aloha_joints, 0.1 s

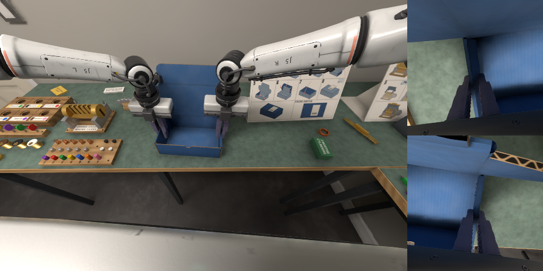R joints 109 12 -120 88 -68 66 -113, 471 -39 913, 0 0 -100, -1 -100 0, 9. L joints 107 37 -121 100 -79 68 -124, 470 193 895, 0 0 -100, 0 -100 0, 15. Torso joints 370. Base. Head 4 53. Camera 144 5 1331, 60 4 -80, 7 -100 0
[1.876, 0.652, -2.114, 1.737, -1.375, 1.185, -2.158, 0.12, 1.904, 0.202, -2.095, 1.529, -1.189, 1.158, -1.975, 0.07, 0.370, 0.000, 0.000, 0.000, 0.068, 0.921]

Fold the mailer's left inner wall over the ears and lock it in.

[1.877, 0.652, -2.118, 1.738, -1.380, 1.187, -2.148, 0.00, 1.907, 0.202, -2.097, 1.529, -1.189, 1.165, -1.975, 0.00, 0.370, 0.000, 0.000, 0.000, 0.068, 0.918]
